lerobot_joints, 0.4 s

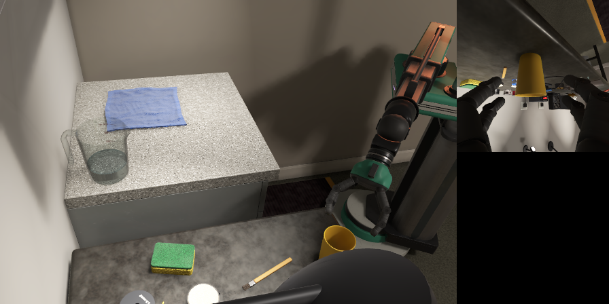R joints -75 85 133 0 -39 -90, 273 860 901, 20 75 -63, -97 25 0, 95, tips 18 -55 147, 18 56 147, -18 56 147, -18 -55 147. Torso joints 726. Camera 416 1502 1559, 20 -75 -63, -95 -30 6
{"j1.pos": -75.4, "j2.pos": 84.8, "j3.pos": 132.5, "j4.pos": 0.0, "j5.pos": -39.0, "j6.pos": -90.2, "grip.pos": 75, "thumb_x.pos": 18.4, "thumb_y.pos": -55.3, "thumb_z.pos": 146.8, "index_x.pos": 18.4, "index_y.pos": 55.8, "index_z.pos": 146.6, "middle_x.pos": -18.4, "middle_y.pos": 55.8, "middle_z.pos": 146.6, "ring_x.pos": -18.4, "ring_y.pos": -55.2, "ring_z.pos": 146.5, "t1.pos": 725.8}

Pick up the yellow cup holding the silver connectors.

{"j1.pos": -75.4, "j2.pos": 83.4, "j3.pos": 131.2, "j4.pos": 0.0, "j5.pos": -38.0, "j6.pos": -90.3, "grip.pos": 75, "thumb_x.pos": 18.4, "thumb_y.pos": -55.5, "thumb_z.pos": 146.8, "index_x.pos": 18.4, "index_y.pos": 56.0, "index_z.pos": 146.5, "middle_x.pos": -18.4, "middle_y.pos": 56.0, "middle_z.pos": 146.5, "ring_x.pos": -18.4, "ring_y.pos": -55.5, "ring_z.pos": 146.5, "t1.pos": 690.8}
